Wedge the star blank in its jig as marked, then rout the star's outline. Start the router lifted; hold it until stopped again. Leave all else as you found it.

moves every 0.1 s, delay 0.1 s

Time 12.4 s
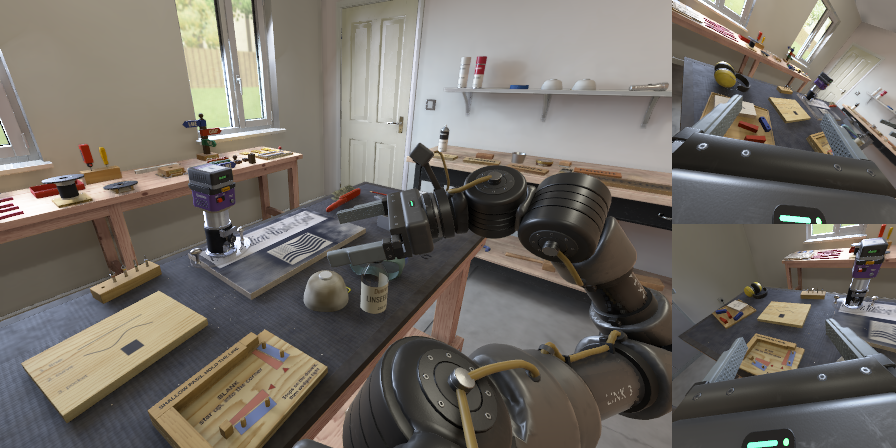C525 R500552355405529512510493599110e604581325 L388560245474507596590467527110e394594132 E429525

hold
R500499500 L500499500
R500495500e500495500 L500495500e500495500
R500490500e500490500 L500490500e500490500
R500484500e500484500 L500484500e501484500
R500480500e500480500 L500480500e501480500
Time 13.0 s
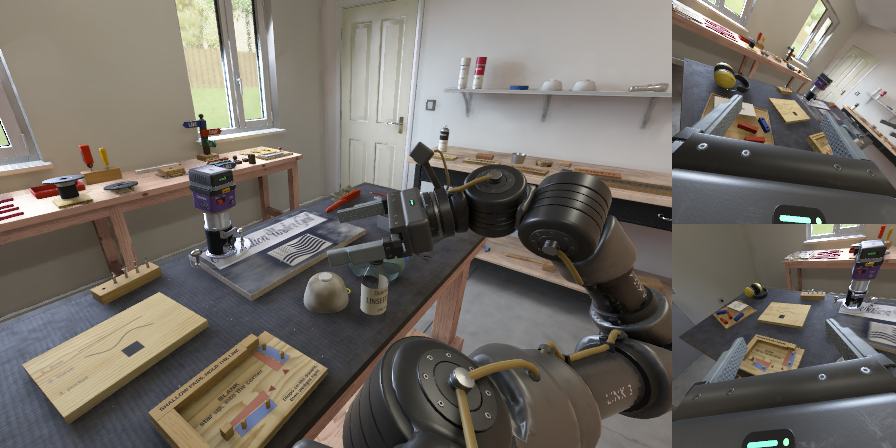C525 R500552355405529512510493599110e604580325 L388560245474507596590467527110e394593132 E429525

R500475500e500475500 L500475500e500476500
R500472500e500472501 L500472500e498472500
R500471500e501472501 L500471500e497470501
R500474500e500475501 L500474500e498473500
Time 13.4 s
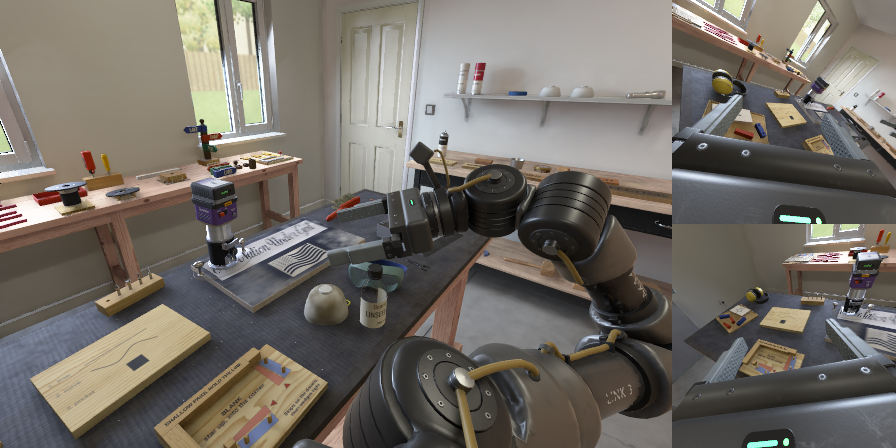C525 R500551355405529512510493599110e604578325 L388559245474507596590467527110e393592132 E429525

R500476500e500477500 L500476500e499476500
R500478500e500479500 L500478499e501479500
R500478500e500478500 L500478499e501479500
R500476499e500477500 L500477500e500477500
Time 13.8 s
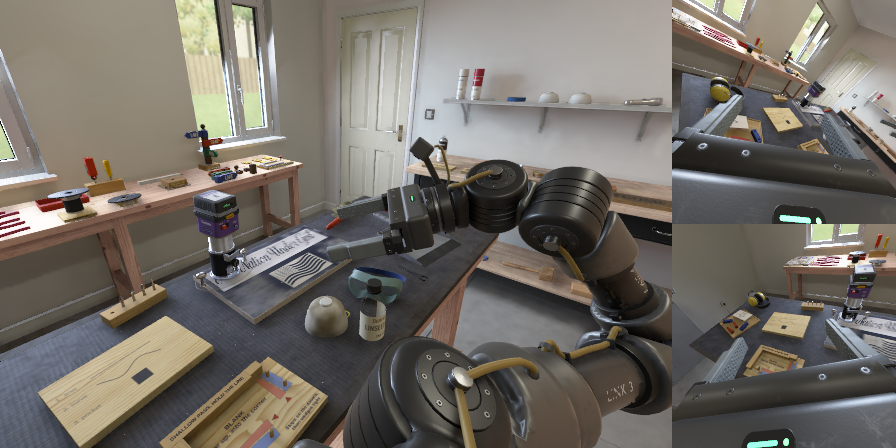C525 R500551355405529512510493599110e604578326 L388558245474507596590467527110e393592132 E429525

R500477499e500478500 L500477500e500477500
R500477500e500477500 L500476500e500476500
R500477500e500477500 L500476500e500476500
R500477500e500477499 L500477500e500477500
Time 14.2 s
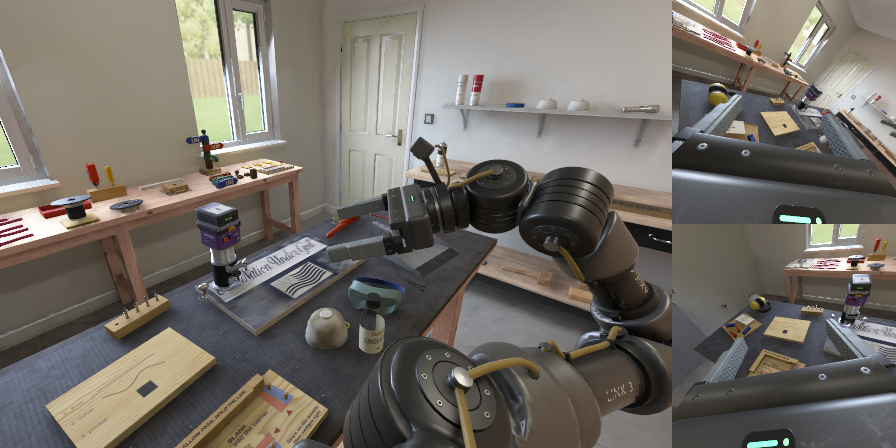C525 R500551355405529512510493599110e604578326 L388558245474507596590467527110e393591132 E429525

R500477500e500477500 L500478500e500478500
R500478500e500478500 L500479500e500479500
R500479500e500479500 L500479500e500479500
R500480500e500480500 L500479500e500480500
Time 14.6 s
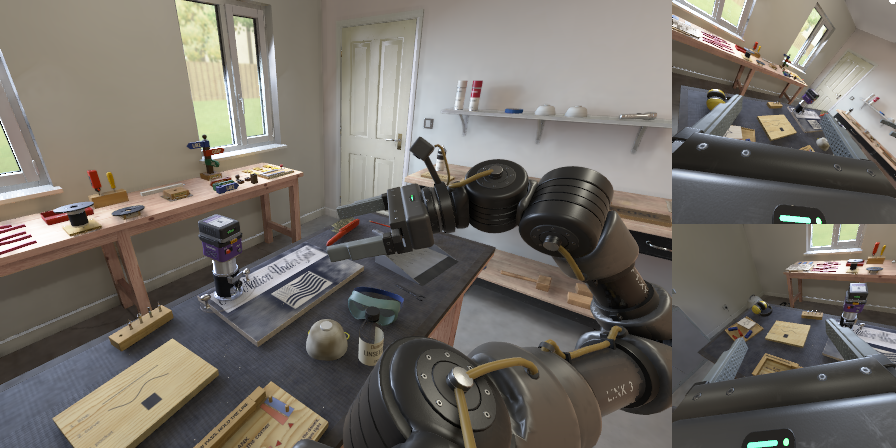C525 R500550355405529512510493599110e604578326 L388558245474507596590467527110e393591132 E429525

R500479500e500479500 L500478500e500479500
R500478500e500479500 L501478500e501479500
R500477500e500478500 L500478500e501478500
R500477500e500477499 L500477500e500477500
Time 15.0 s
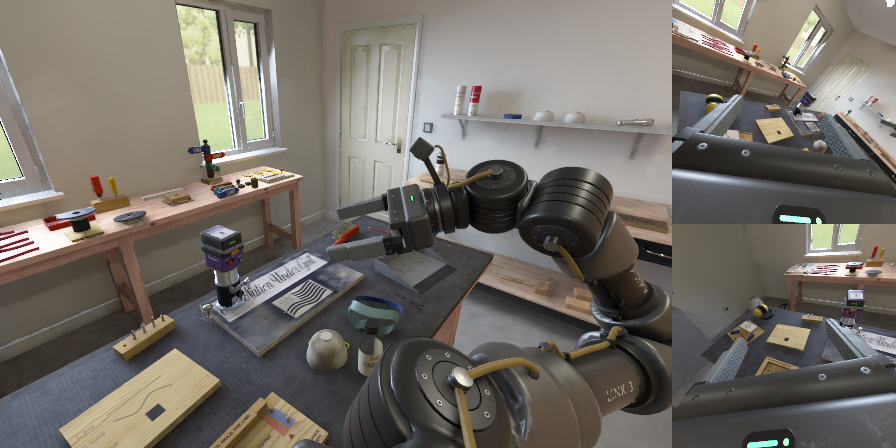C525 R500551355405529512510493599110e604578326 L388559245474507596590467527110e393592132 E429525

R500477500e500477499 L500477500e500477500
R500478500e500478499 L500478500e501478499
R500481500e500481498 L500481500e503482499
R501486500e500486498 L500486499e502486499
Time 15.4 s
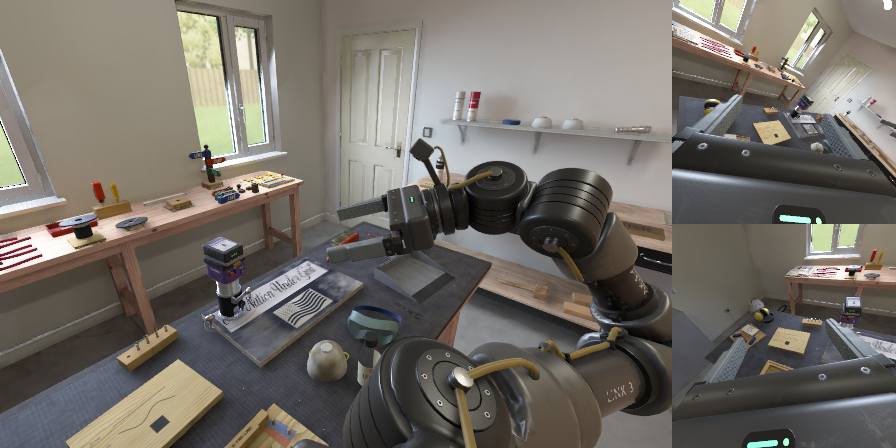C525 R500551355405529512510493599110e604579325 L388559245474507596590467527110e394592132 E429525

R501491500e500492499 L500492499e501492500
R500496500 L500497500e500496500
hold
hold
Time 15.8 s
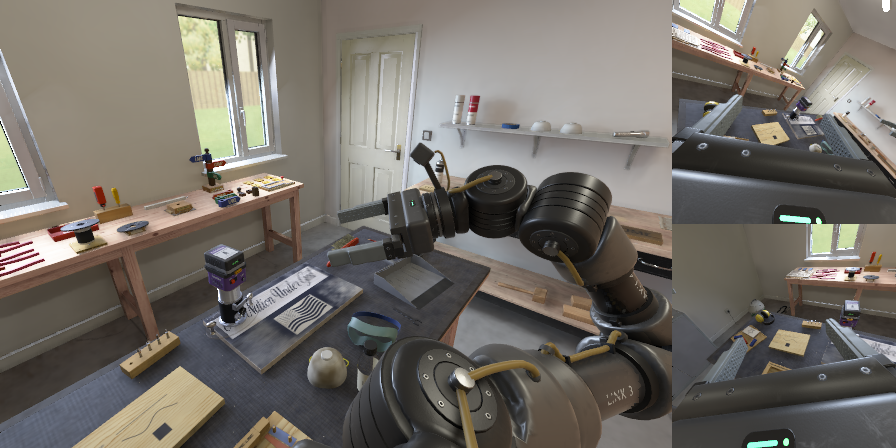C524 R500552355405529512511493599110e604581325 L388560245474507596590467527110e394594132 E429525

L500499500
hold
hold
E509502
E529508
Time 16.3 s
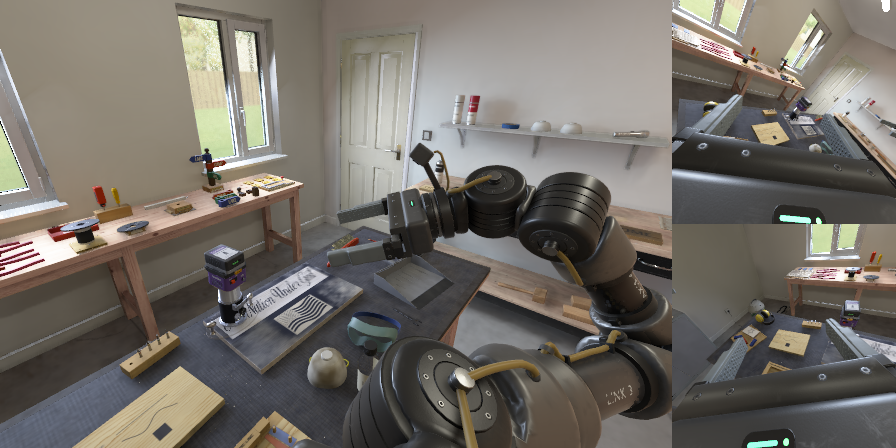C525 R500552355405529512511493599110e604581325 L388560246474507596590467527110e394594132 E429525

E557516
E588525
E617533
E640539
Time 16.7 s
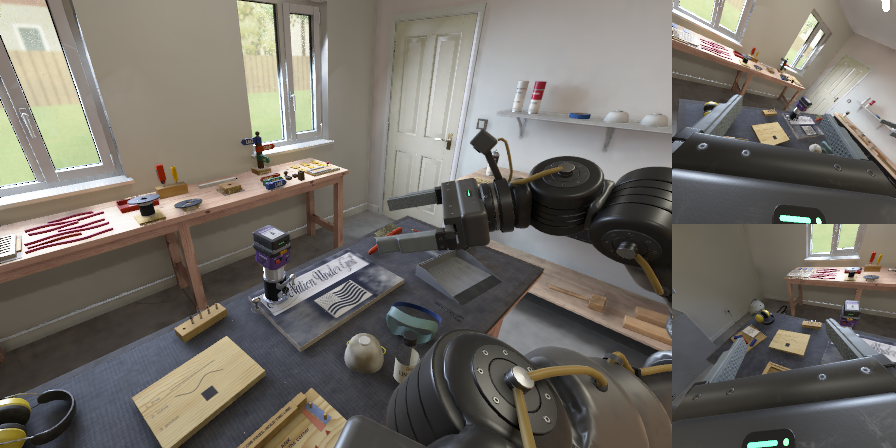C529 R532551351411529536535493593110e625579296 L396558274499507600594467503110e373593162 E444529

E655544
E662546
E661545
E652542
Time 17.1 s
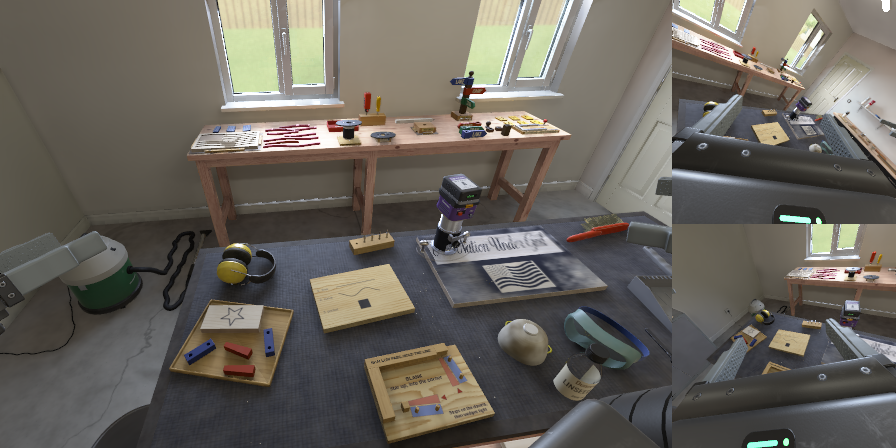C539 R602547308451529582585493552110e642575208 L446554330560507580577467445110e360589256 E481539

E634537
E609531
E577522
E545513
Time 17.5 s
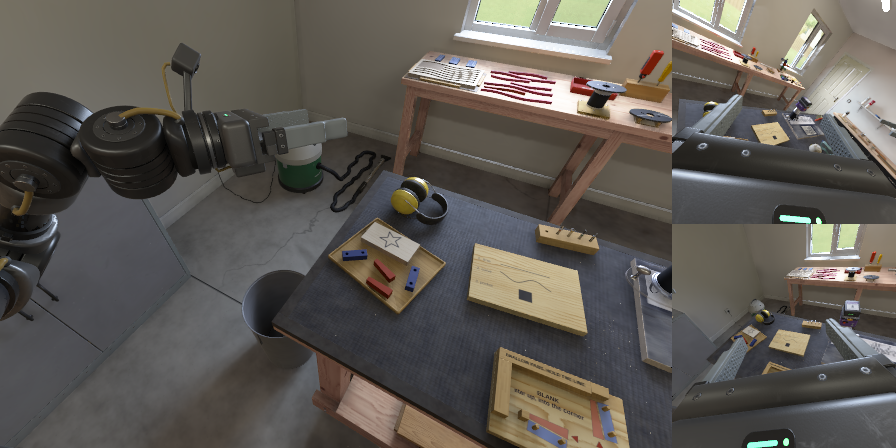C548 R628544244503529596600493499110e609572138 L509551345593507535535467413110e396585329 E514548

hold
hold
hold
hold
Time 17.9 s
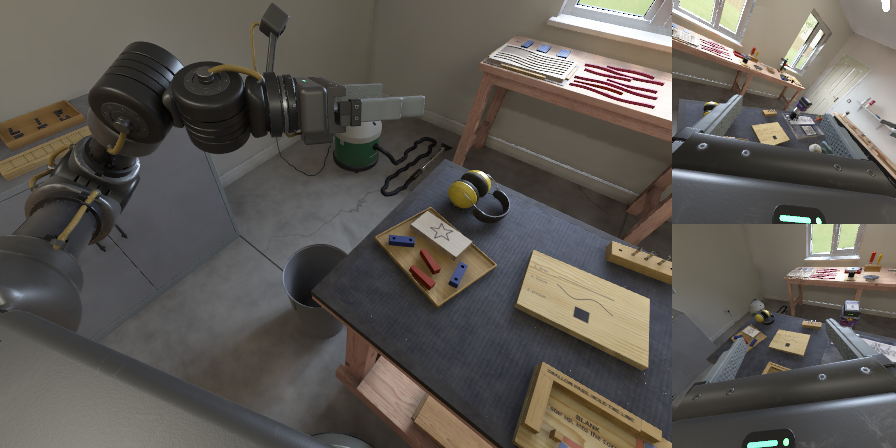C550 R629543231513529595599493488110e598571127 L521551344597507525526467409110e408585340 E520550

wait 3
B500500495
B500500487
B500500477
R500500499 B500500469
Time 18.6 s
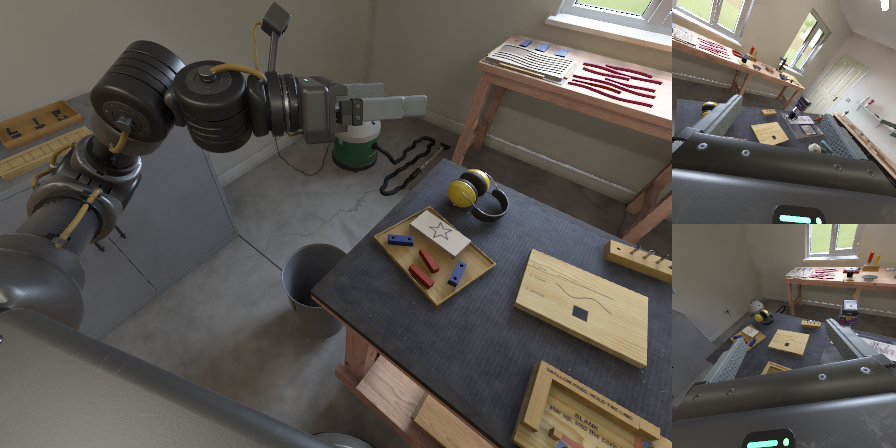C550 R629543231513529595599493488110e597571126 L521551344597507525525467409110e409585341 E520550

L501500499 B500500462
R500500499 B500500454
R500500499 B500500447
L501500500 B500500440
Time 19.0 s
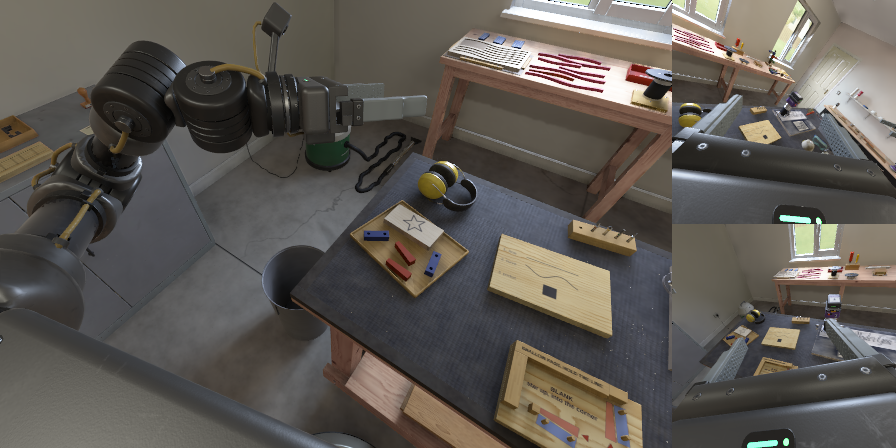C550 R629543230513529595599493488110e595571125 L521551344597507525525467409110e411585342 E520550

R500500499 B500500435
B500500430
B500500425
B500500421
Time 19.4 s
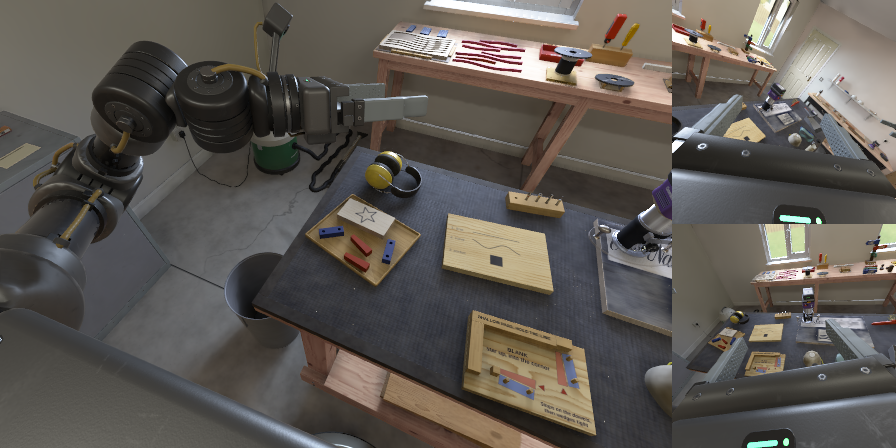C550 R629543230513529595599493488110e594571124 L522551344597507525525467409110e412585343 E520550

B500500418
R500500499 B500500417
B500500417
B500500417
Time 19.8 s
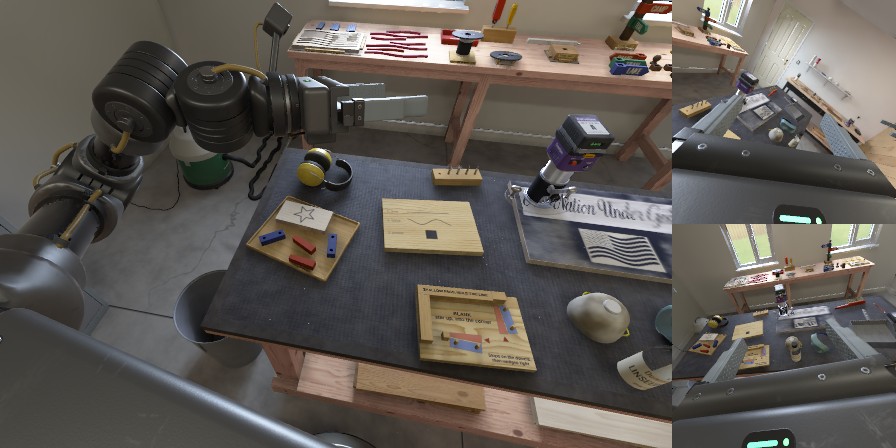C550 R629543230513529595599493488110e597572127 L522551344597507525525467409110e408585340 E520550

B500500417
B500500421
B500500423
B500500427
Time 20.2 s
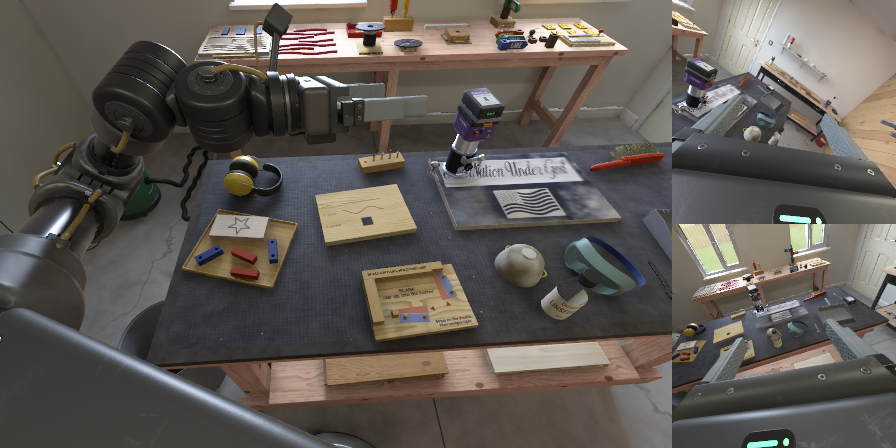C550 R629543230513529595599493488110e594572124 L522551344597507525525467409110e412585343 E520550

B500500431
B500500437
B500500443
B500500450
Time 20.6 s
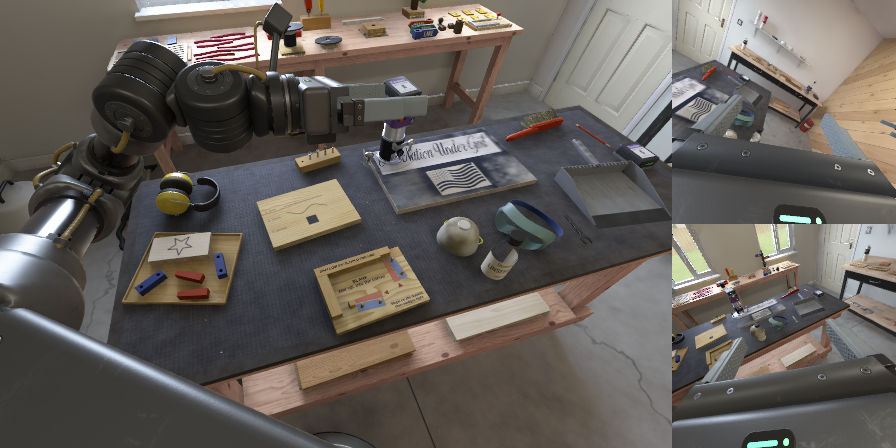C550 R629543230513529595599494488110e595572125 L522551344597507525525467409110e410585342 E520550

R499499501 B500500457
B500500465
R500500501 L499500500 B500500473
R500500501 B500500481
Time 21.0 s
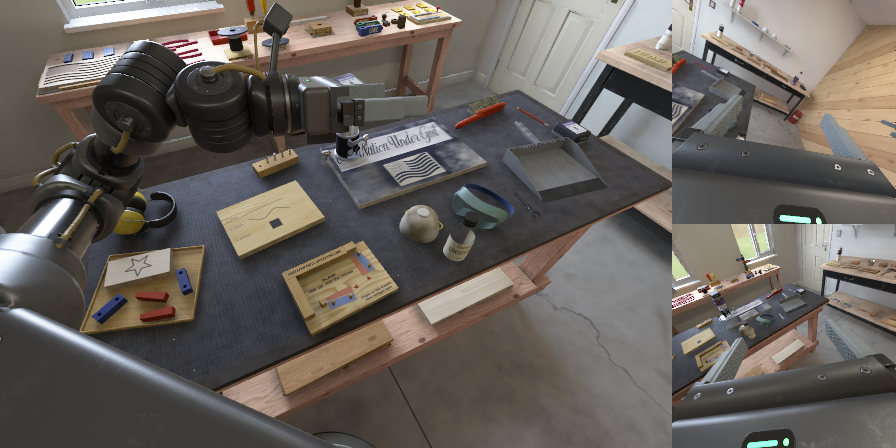C550 R629543230513529595599494488110e596571126 L522551344597507525526467409110e409585341 E520550

B500500490
R499500502 L498500500 B504500500
B517500511
B533501521
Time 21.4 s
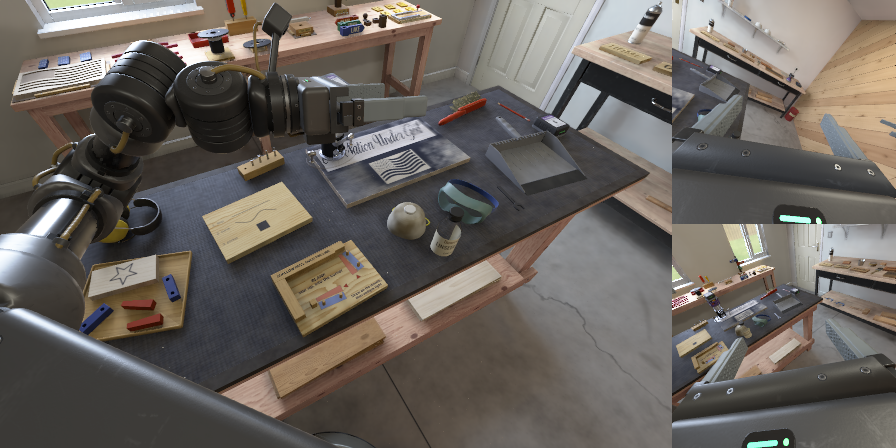C550 R629543231513529595599493488110e599571130 L521550344597507525526467409110e408585342 E520550

B544501528
L503504510 B548501529
B543501525
B531501519
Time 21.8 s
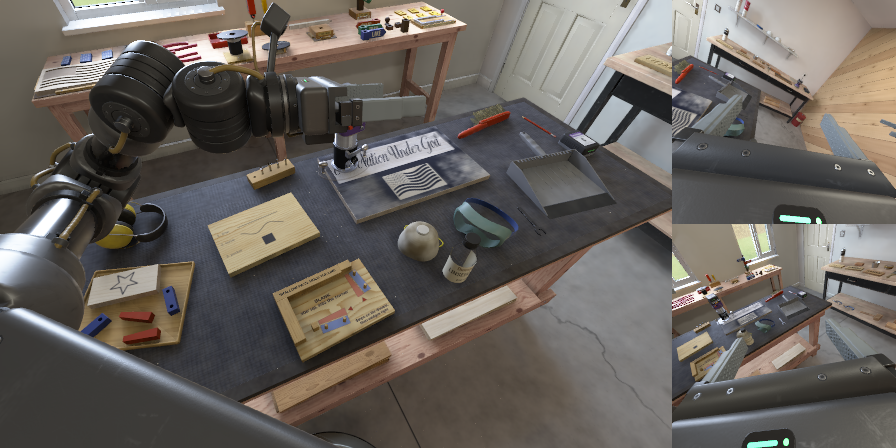C550 R629543231513530595599494488110e597571125 L521551344597507525526466409110e407585338 E520550

R497498491 L497496492
hold
hold
hold
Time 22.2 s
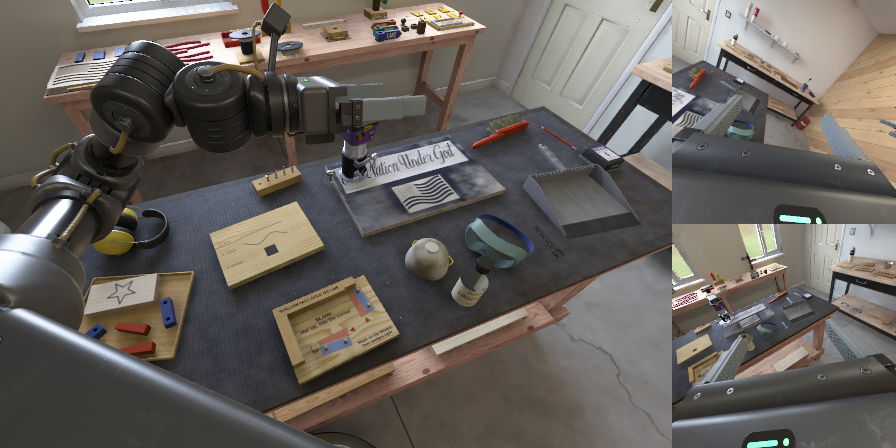C550 R629543231513529595599493488110e598571127 L521550344597507524525467409110e408585340 E520550

hold
hold
hold
hold
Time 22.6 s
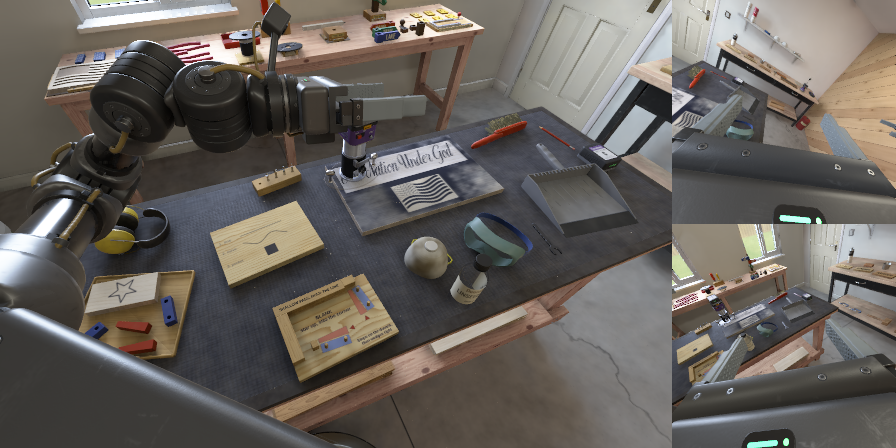C550 R629543230513529595599494488110e597571126 L521551344597507525526466409110e407585339 E520550

hold
hold
hold
L497505504499499502460
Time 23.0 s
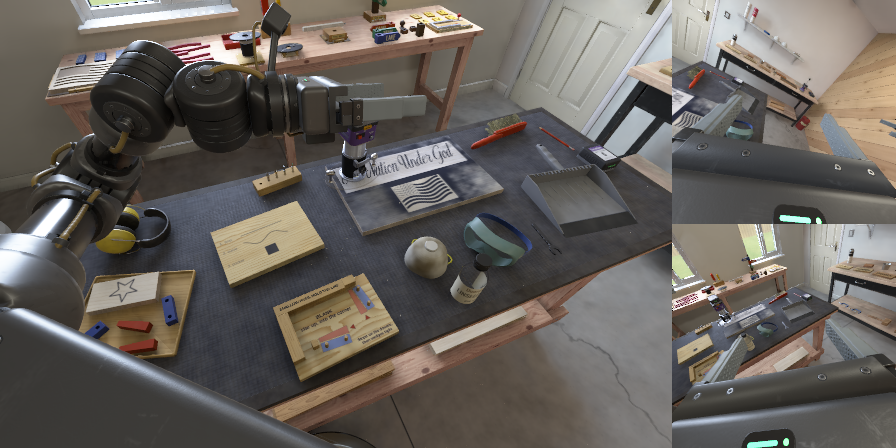C550 R629543231513529595599493488110e597571127 L521550344597507525526467409110e408585340 E520550

L491509506499497504460
L484517510498493507460
L477525514498490510460
L472532518497488513460
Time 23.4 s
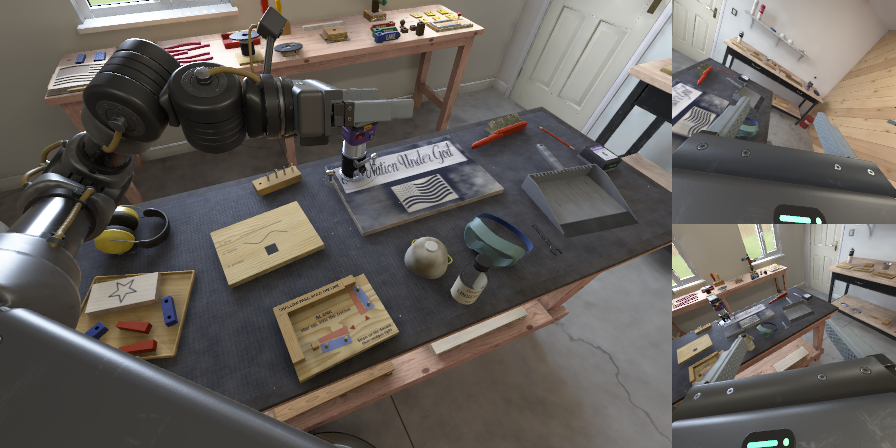C550 R629543231513529595599493488110e597571127 L517555347594514530533467412075e402582339 E520550

L469534521496487515469
L466535521495487515500
L464534521495487515500
L461533519494486515500e478475494
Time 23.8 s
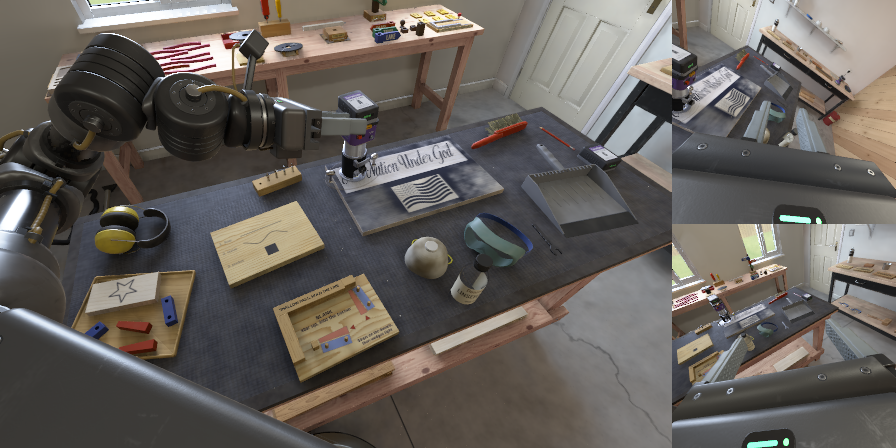C550 R629543230513529595599493488110e597571127 L505569355583533544554470421037e394574336 E520550

L457532518493486514500e473467490
L452531518492486513500e469466485
L449530517492486513500e471469484
L446527516491486513500e475473484
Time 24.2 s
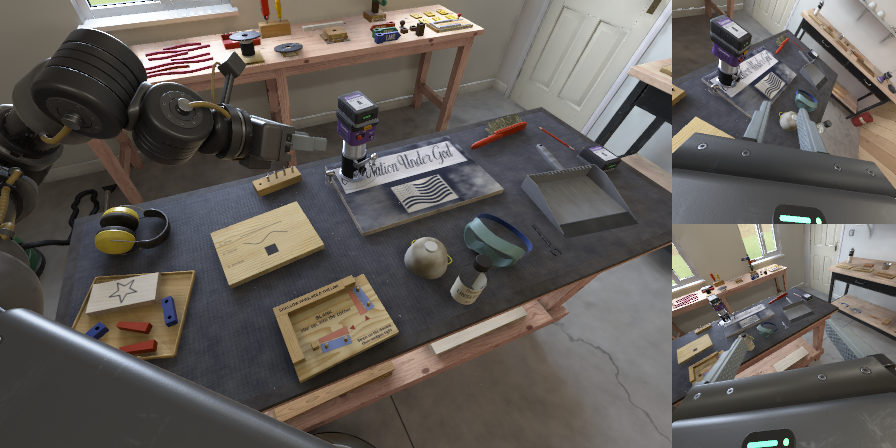C550 R629543231513529595599493488110e597572127 L485583363564554555574476437037e383562331 E520550

L445527514490486512500e477477482
L445526513490486512500e478479483
L446526512491486512500e483481485
L446528509491485511500e485483486
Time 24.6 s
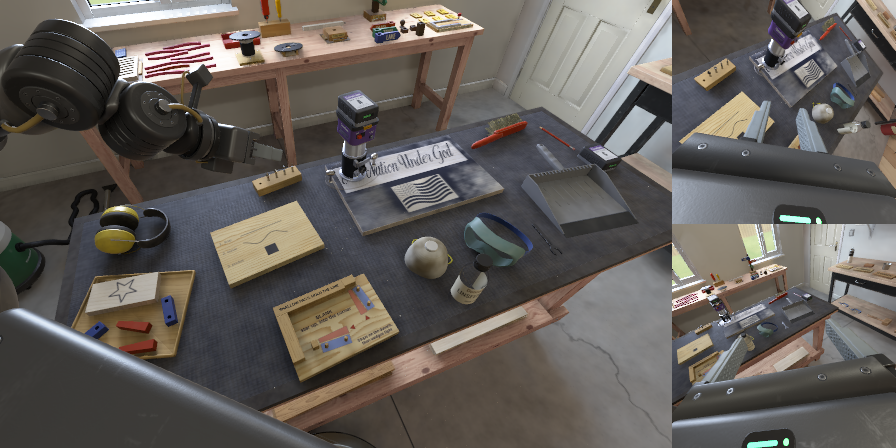C550 R629543231513529595599493488110e598571127 L463593368543570557588482456037e374554324 E520550

L448529505490485510500e488486488
L449530501490484509500e490489489
L452531496490484508500e493491491
L455532490491483507500e494492492
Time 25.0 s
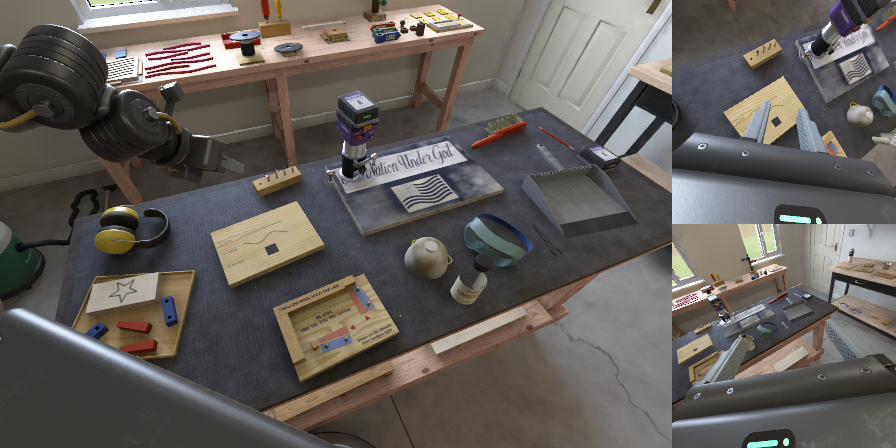C550 R629543231513529595599493488110e597572127 L445604369524580555596488475037e369550319 E520550

L457534485491483506500e494495492
L460535479491482505500e495497493
L463536474491482504500e496500495
L467537469491482503500e496505495
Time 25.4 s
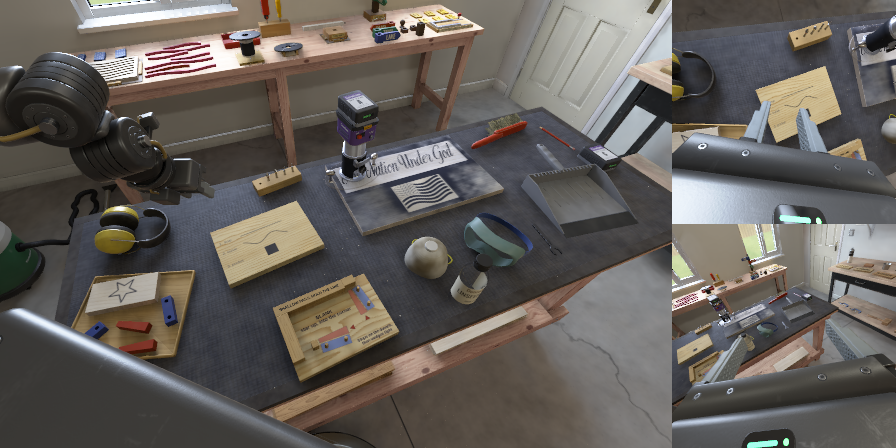C550 R629543231513529595599493488110e598571127 L429617362506588548600493499037e367548316 E520550

L471538465492481501500e496506495
L473540461492481500500e495507494
L475539460492481500500
L477540459493483500500
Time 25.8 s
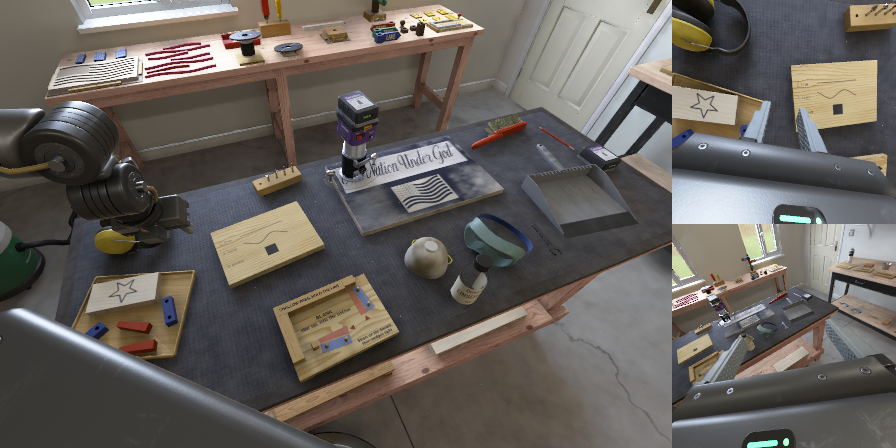C550 R629543230513529595599493488110e598572127 L417632348494592538597496525037e365551313 E520550

L479540459494484501500
L485539461495488501500
L492536466496491500500
L497528474
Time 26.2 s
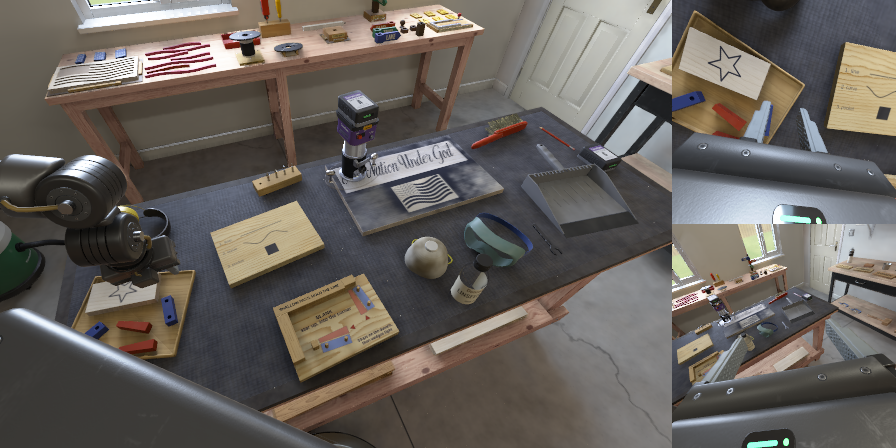C550 R629543231513529595599493488110e598571127 L410648333487595529590499544037e365557313 E520550

L500518483
L501508492500500500500
hold
hold
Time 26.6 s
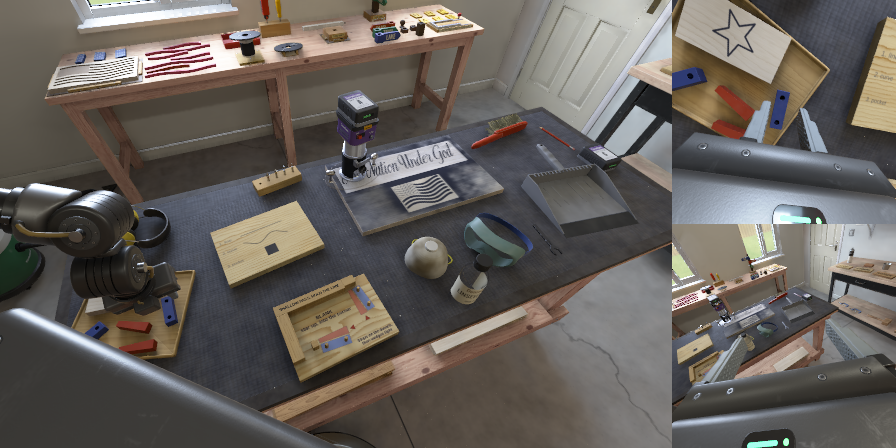C550 R629543231513529595599493488110e598571127 L410654327486595527589500547037e365559313 E520550

hold
L500500500
L500501500500500500494
L500505499
L499509498
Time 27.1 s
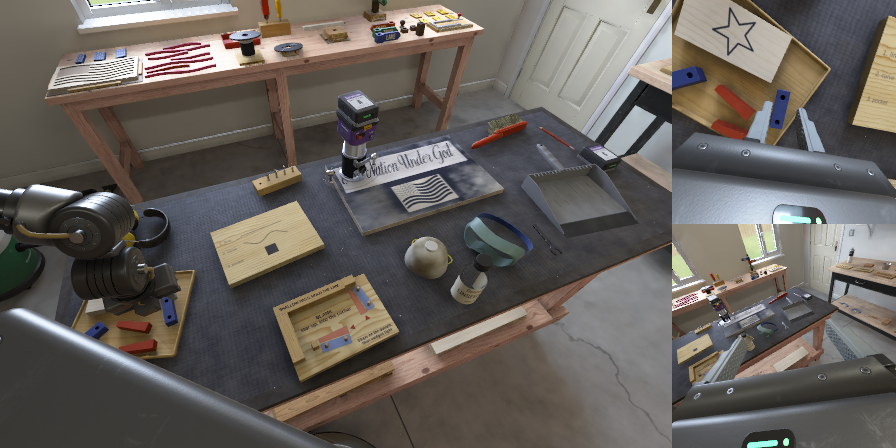C550 R629543231513529595599493488110e598571127 L410655327486595527589500547031e365560313 E520550

L499516497500501501500
L499520497
L500519498500501500500
L499513499
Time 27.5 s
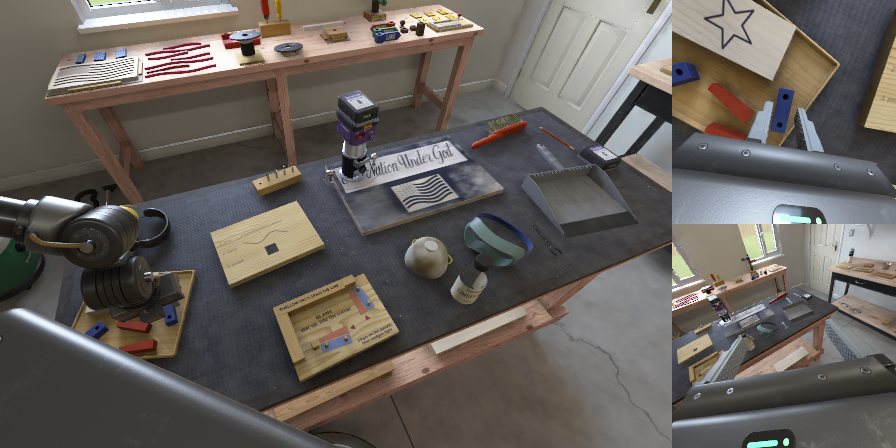C550 R629543230513529595599493488110e598571127 L410662326485595527589501546031e366563314 E520550

L500506499
L500502500
hold
hold
hold
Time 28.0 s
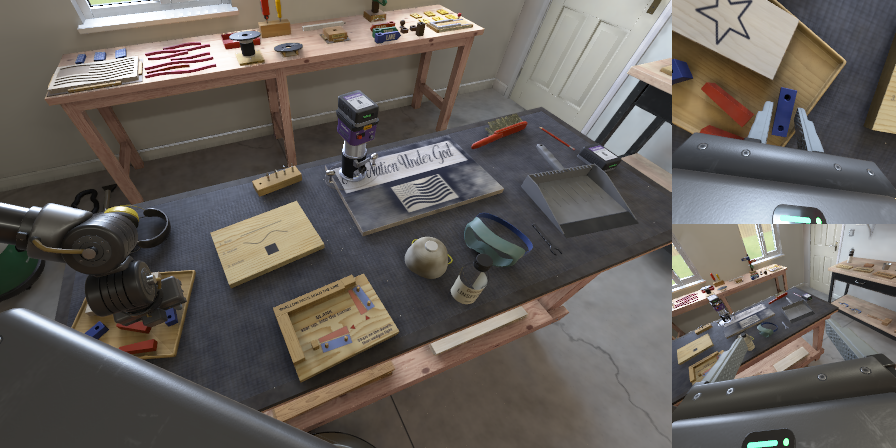C550 R629543231513529595599493488110e598571127 L410664326486595528589500545031e366563313 E520550

L500500500500500500469
hold
hold
hold
hold
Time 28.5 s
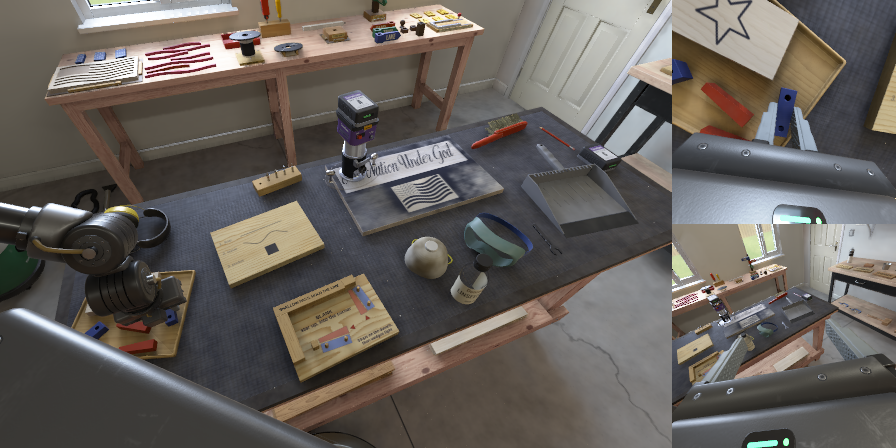C550 R629543231513529595599493488110e598571127 L410664326486595528589500545019e366563313 E520550

hold
L500498500
L500495500
L500490500
L500484500
L500483500
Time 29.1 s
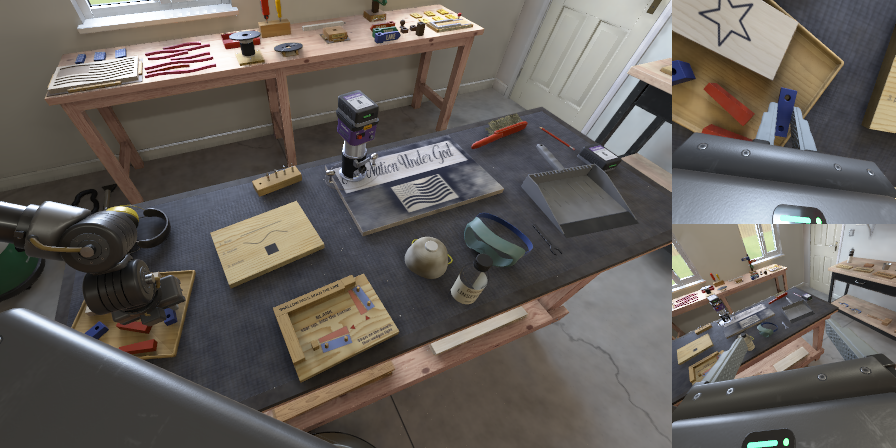C550 R629543231513529595599493488110e598571127 L410660326486595528589500545019e365562312 E520550

L500486500
L500492500
hold
L500499500
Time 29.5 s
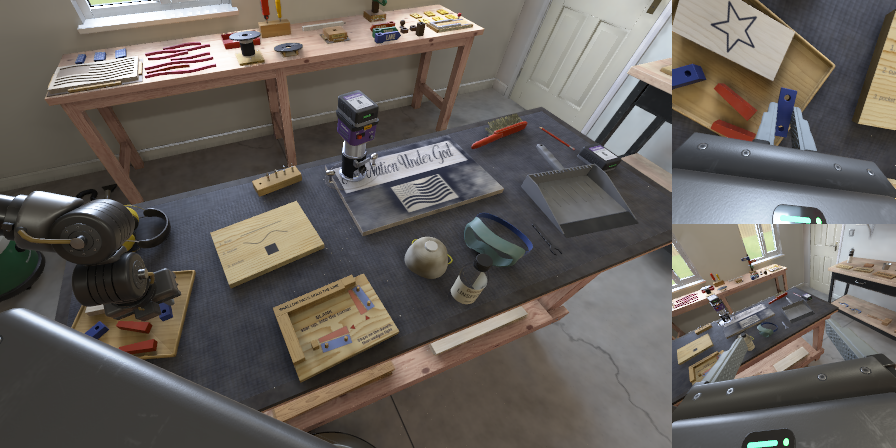C550 R629543231513529595599493488110e598571127 L410656326486595528589500545019e365560312 E520550

hold
hold
L501496504
L503490509
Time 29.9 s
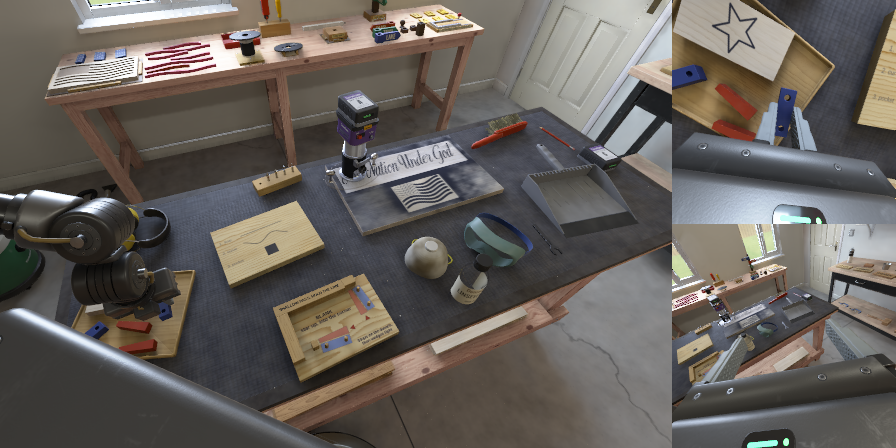C550 R629543231513529595599493488110e598571127 L410656326486595528589500545019e365560313 E520550

L506480518500500499500
L511472526
L519467531500499498500e513481519
L529467531500499498500e525476531
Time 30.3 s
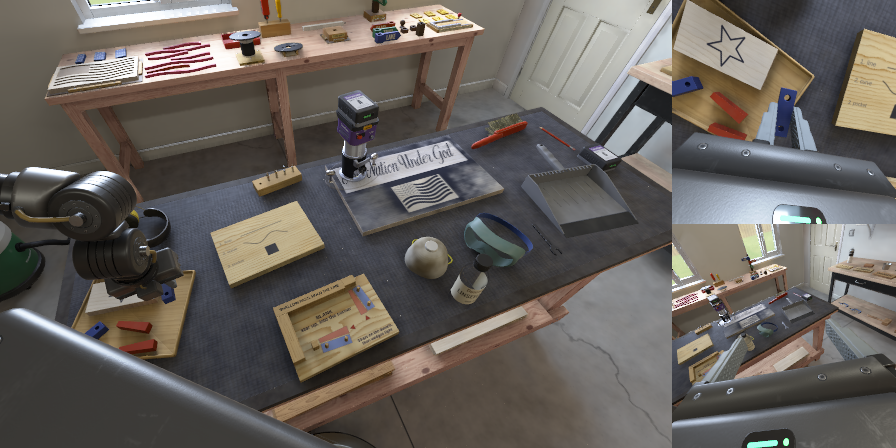C550 R629543231513529595599493488110e598571127 L415644337488595528589498546019e368556316 E520550

Re500500500 L541473526500500497500e535472539
L550481518500501496500e543476542
L556490509500501495500e550477542
L558495503500501494500e556481540
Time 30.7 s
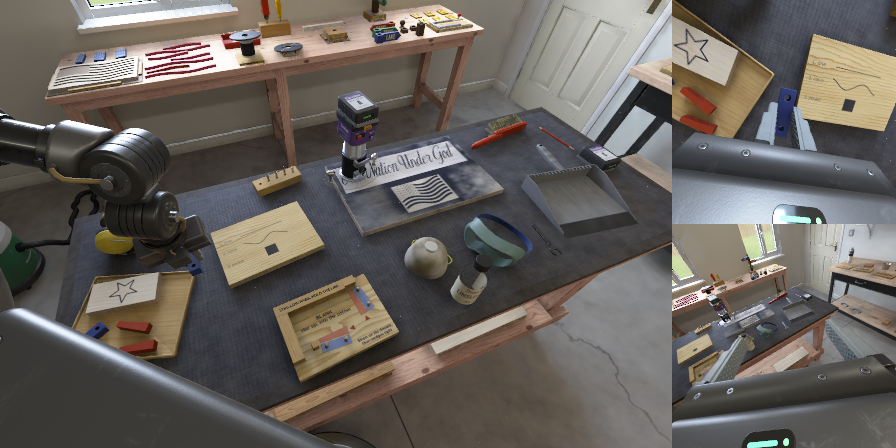C550 R629544231513529595599493488110e597572127 L432638343493596528589494545019e383546332 E520550

L559499501500501494500
L559499500500501494500
L559500499499500495500
L559499498499500496500
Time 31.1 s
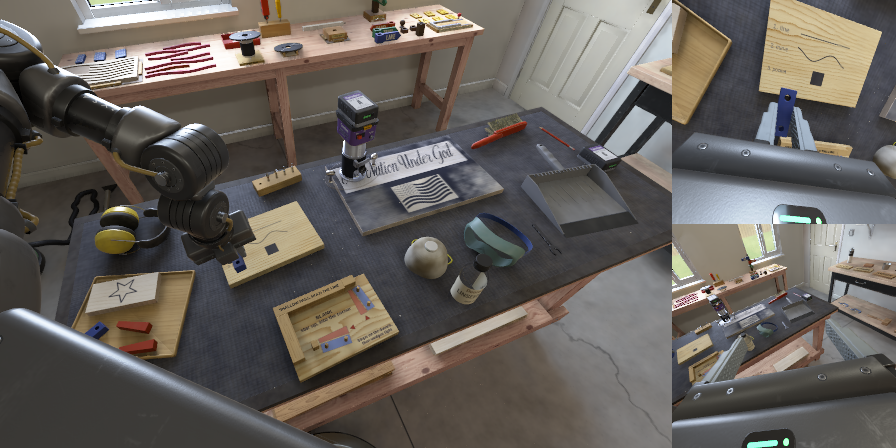C550 R629543231513529595599493488110e598571127 L455637343500596528589487545019e406543345 E520550

L558498497e566493519
L559498497500500498500e569490514
L558497497500499499500e571483508
L557497497500498500500e572483502
